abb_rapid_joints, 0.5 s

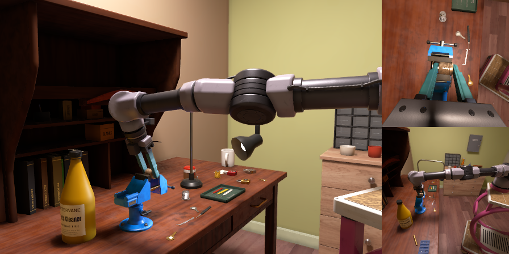R joints -43 89 -58 16 -114 -101 126, 926 305 164, 19 -37 -91, -89 -46 0, 34. Camera -21 661 425, 88 -47 -11, -47 -88 0
MoveAbsJ [-43.0,89.1,-58.3,16.1,-113.9,-101.5,126.3], vmax, fine, tool0;
g_MoveTo 33.9;

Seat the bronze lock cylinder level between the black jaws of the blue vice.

MoveAbsJ [-43.3,88.9,-58.4,16.6,-113.9,-101.3,126.0], vmax, fine, tool0;
g_MoveTo 59.6;
